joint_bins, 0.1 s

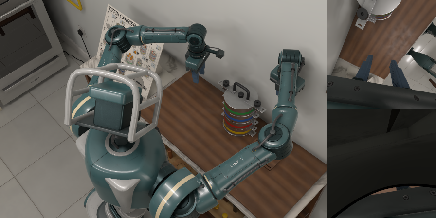R joints 106 18 -100 52 102 -89 34, 625 -157 287, 13 1 -99, 0 -100 -1, 42. L joints 105 34 -89 92 102 -98 -13, 481 139 294, 1 -1 -100, -95 -31 -1, 40. Torso joints 385. Base. Camera -217 -587 1378, 36 51 -78, 74 -67 -10

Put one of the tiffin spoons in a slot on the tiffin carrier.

122 130 128 131 125 134 130 98 130 139 128 144 130 128 161 92 128 128 128 128
